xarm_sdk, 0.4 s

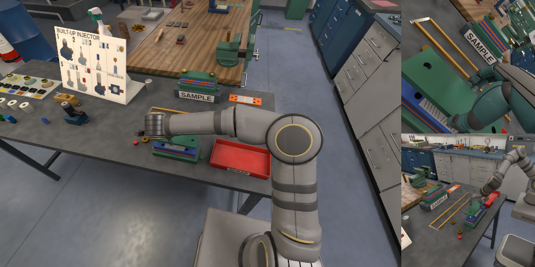R 376 367 117, 0 0 -100, 100 0 0, 51, tips 12 8 105, 18 71 106, 4 72 105. Base. Head 13 52. Camera 13 177 647, 60 14 -79, 23 -97 0
arm.set_servo_cartesian([376.1, 366.8, 116.9, -180.0, -0.2, 90.1])
arm.set_gripper_position(541)
arm.move_thumb(12.4, 7.5, 104.7)
arm.move_index(17.9, 71.2, 105.6)
arm.move_middle(3.6, 71.6, 105.3)
base.move(0.0, 0.0, 0.0)
head.move(13.2, 52.1)

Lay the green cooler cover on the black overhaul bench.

arm.set_servo_cartesian([399.4, 362.8, 126.9, -180.0, -0.2, 90.1])
arm.set_gripper_position(385)
arm.move_thumb(14.7, 35.6, 99.7)
arm.move_index(17.4, 53.8, 103.5)
arm.move_middle(3.7, 60.3, 103.5)
base.move(-0.1, 0.0, 0.0)
head.move(13.3, 52.2)
